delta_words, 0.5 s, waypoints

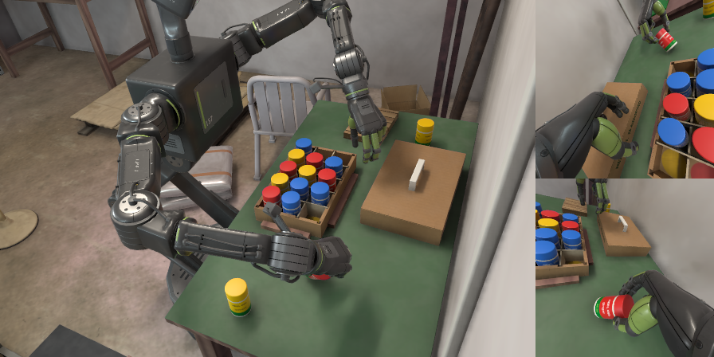R 37 752 584, -14 95 28, 90 1 43, 40, tips 15 18 124, 24 72 126, 6 74 125, -9 41 58, -21 40 53. L 174 700 908, 1 100 0, -33 0 94, 56, tips 15 -11 125, 24 -82 126, 6 -82 125, -10 -41 66, -21 -39 60. Base. Camera 821, -7 65 76, 99 10 0

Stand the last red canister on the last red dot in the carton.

R left 3 up 10 away 7 tipnear 19 tipright 9 close 14t501513498i499494499m501493499r499502498l500501498 L right 0 tipaway 0 open 1t500501500m500499501l500500500 B500500500
